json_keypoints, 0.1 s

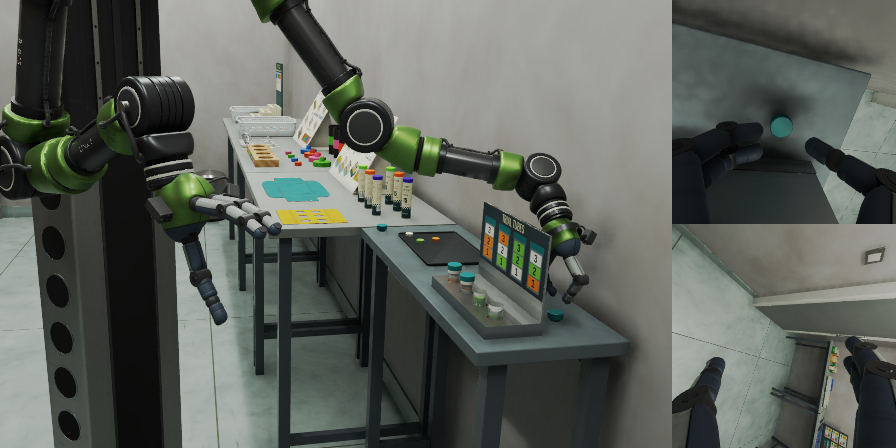R 428 -274 230, 83 -13 -54, 53 -8 84, 126, tips 0 -75 146, 12 74 147, -12 74 147. L 665 366 41, 9 -9 -99, 75 -65 13, 40, tips 0 29 129, 12 -28 131, -12 -28 130. Base. Camera 894 -847 484, -49 83 -26, 86 51 3
{"right": {"points": [328.4, -258.2, 294.6, 389.4, -267.8, 168.4, 467.2, -279.4, 291.5], "thumb": [0.0, -74.9, 145.6], "index": [11.5, 73.7, 146.7], "middle": [-11.5, 73.7, 146.7]}, "left": {"points": [654.0, 376.5, 159.8, 687.8, 346.5, 44.7, 642.8, 385.4, 37.0], "thumb": [0.0, 29.2, 129.5], "index": [11.5, -28.1, 130.7], "middle": [-11.5, -27.7, 130.4]}, "base": [0.0, 0.0, 0.000]}

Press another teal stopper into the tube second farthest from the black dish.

{"right": {"points": [328.5, -258.2, 294.5, 389.4, -267.8, 168.3, 467.3, -279.4, 291.4], "index": [11.5, 73.6, 146.8], "middle": [-11.5, 73.6, 146.8]}, "left": {"points": [654.1, 376.7, 159.6, 687.9, 346.8, 44.5, 643.0, 385.5, 36.8], "thumb": [0.0, 28.7, 129.6], "index": [11.5, -28.2, 130.6], "middle": [-11.5, -27.8, 130.3]}, "base": [0.0, -0.2, 0.000]}
